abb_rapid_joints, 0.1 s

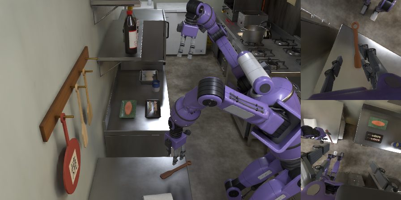R joints 169 88 -90 97 -59 115 -131, 466 -255 581, 20 1 -98, 0 -100 -1, 128. L joints 152 44 -142 113 -59 28 -75, 518 30 101, 2 -12 -99, -65 75 -11, 57. Torso joints 400. Camera 643 1163 1132, 0 -86 -51, -100 0 -1
T_ROB_R: MoveAbsJ [169.1,88.3,-89.7,97.3,-59.1,115.4,-130.7], vmax, fine, tool0;
T_ROB_R: g_MoveTo 127.9;
T_ROB_L: MoveAbsJ [152.2,43.5,-141.6,113.4,-58.5,27.9,-74.7], vmax, fine, tool0;
T_ROB_L: g_MoveTo 57.3;
Set_torso [399.7];

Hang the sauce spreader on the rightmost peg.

T_ROB_R: MoveAbsJ [169.1,88.4,-89.7,97.4,-59.0,115.3,-130.7], vmax, fine, tool0;
T_ROB_L: MoveAbsJ [148.4,39.5,-138.9,114.4,-69.4,31.6,-66.6], vmax, fine, tool0;
Set_torso [400.5];
